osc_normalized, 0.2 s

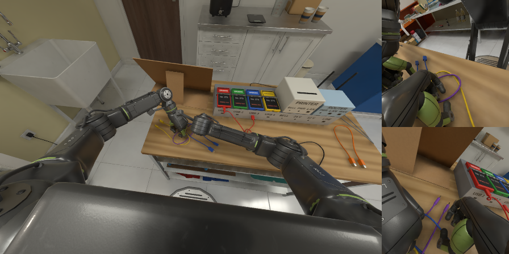R 470 13 25, 6 17 -98, 93 -37 -1, 9, tips 17 29 107, 18 64 108, 7 43 75, -10 40 66, -21 39 59. L 426 124 -2, -16 9 -98, 51 86 0, 9, tips 18 -29 107, 18 -64 108, 6 -43 74, -10 -40 66, -21 -39 60. Base. Head 7 57. Camera 94 9 603, 54 7 -84, 12 -99 0

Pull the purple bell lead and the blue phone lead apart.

[0.000, 0.000, 0.000, 0.000, 0.000, 0.000, 0.80, 0.000, 0.000, 0.000, 0.000, 0.000, 0.000, 0.000, 0.000, 0.000, 0.000, 0.000, 0.000, 0.000, 0.000, 0.000, -0.003, 0.000, -0.050, 0.000, 0.000, 0.000, 0.81, 0.000, 0.000, 0.000, 0.000, 0.000, 0.000, 0.000, 0.000, 0.000, 0.000, 0.000, 0.000, 0.000, 0.000, 0.000, 0.000, 0.000, 0.000, 0.000, 0.000]
